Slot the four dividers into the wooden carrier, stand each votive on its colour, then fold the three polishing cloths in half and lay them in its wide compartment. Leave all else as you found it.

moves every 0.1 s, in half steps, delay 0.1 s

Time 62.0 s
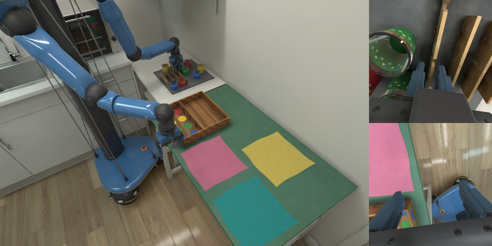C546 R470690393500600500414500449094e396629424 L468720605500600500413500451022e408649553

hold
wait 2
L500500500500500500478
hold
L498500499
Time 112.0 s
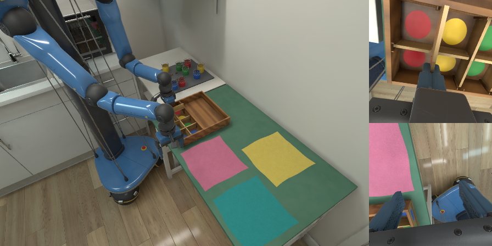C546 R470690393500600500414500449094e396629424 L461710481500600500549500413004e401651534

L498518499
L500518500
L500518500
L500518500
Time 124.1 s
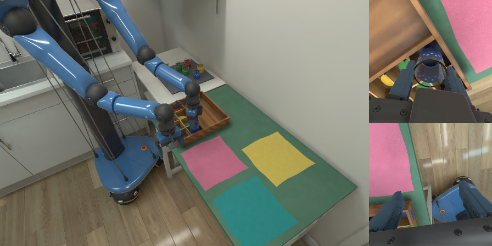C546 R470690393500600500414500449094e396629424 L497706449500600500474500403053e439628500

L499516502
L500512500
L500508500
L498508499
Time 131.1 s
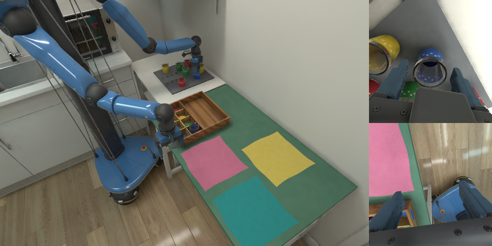C546 R470690393500600500414500449094e396629424 L505713590500600500474500404076e433641558

hold
L500498500500500500495
hold
L500498500500500500495
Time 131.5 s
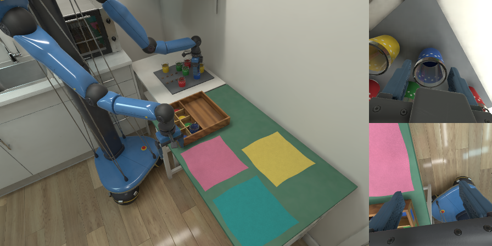C546 R470690393500600500414500449094e396629424 L505713590500600500474500404066e433641558

hold
L500500500500500500495
hold
L500500500500500500495
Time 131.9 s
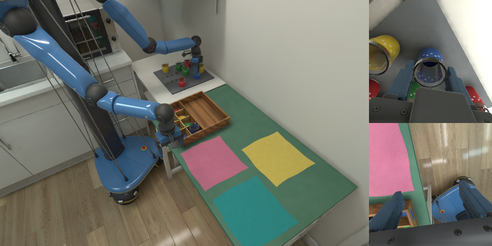C546 R470690393500600500414500449094e396629424 L505712590500600500474500404056e433641558

hold
L499500502500500500495
hold
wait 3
L498492499
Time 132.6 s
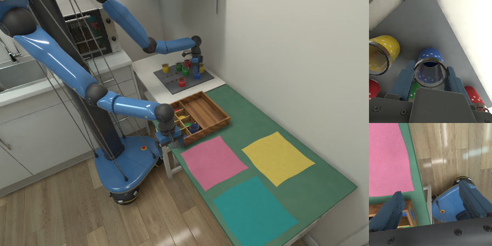C546 R470690393500600500414500449094e396629424 L505713590500600500474500404053e433641558

L498482499
L500468500
L500456500
L500450500
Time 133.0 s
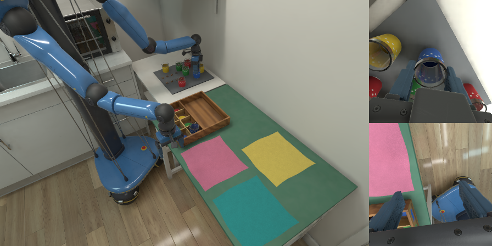C546 R470690393500600500414500448094e396629424 L505709590500600500474500403053e432641558

L498448499
L500446500
L499448497
L497456481
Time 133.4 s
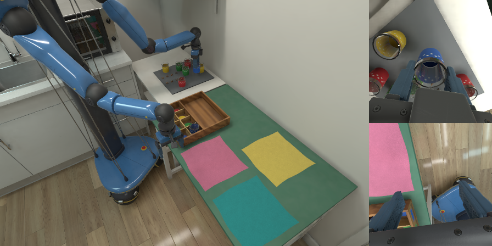C546 R470690393500600500414500448094e396629424 L505697590500600500474500403053e432641558

L493468462
L489484441
L487494425
L487500416
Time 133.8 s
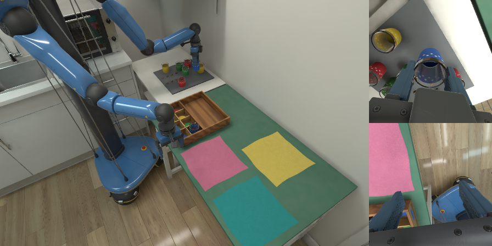C546 R470690393500600500414500448094e396629424 L504690582500600500474500403053e430643554

L485500415
L485500415
L486500413
L484500412
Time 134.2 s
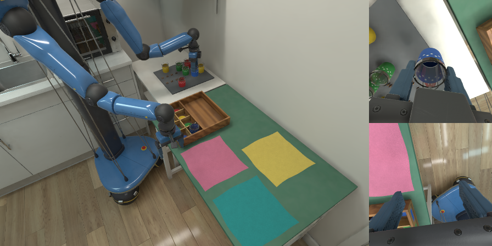C546 R470690393500600500414500449094e396629424 L501690563500600501474501403053e424646547

L483498414
L485498415
L488498414
L486500413
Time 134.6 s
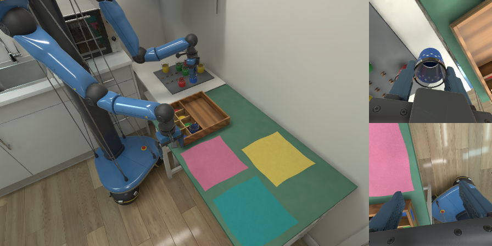C546 R470690393500600500414500448094e396629424 L498690546500600501474501403053e419648542

L485500415
L485498415
L486498413
L486500413
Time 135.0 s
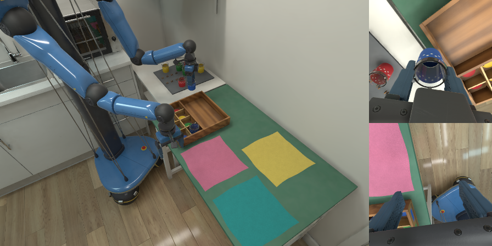C546 R470690393500600500414500448094e396629424 L495690527500600501474501403053e418648537

L485500415
L486498413
L486498413
L485498415
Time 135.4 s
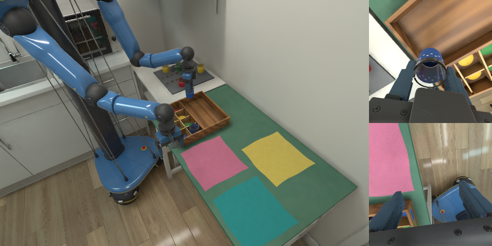C546 R470690393500600500414500449094e396629424 L492690505500600501474501403053e418648532

L485498415
L486498413
L486500413
L485498415
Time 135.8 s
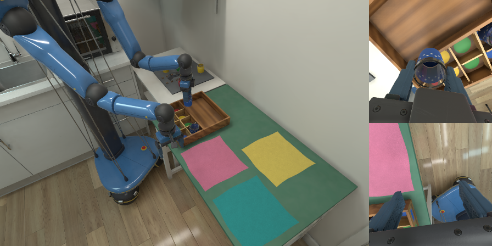C546 R470690393500600500414500449094e396629424 L489690486500600501474501403053e421646525

L485498415
L485498415
L485498415
L486498413
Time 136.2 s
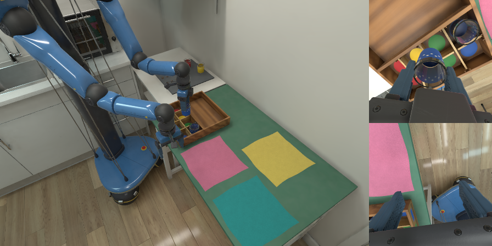C546 R470690393500600500414500449094e396629424 L486690467500600501474501403053e424643516

L485498415
L487498420
L488500429
L492510448
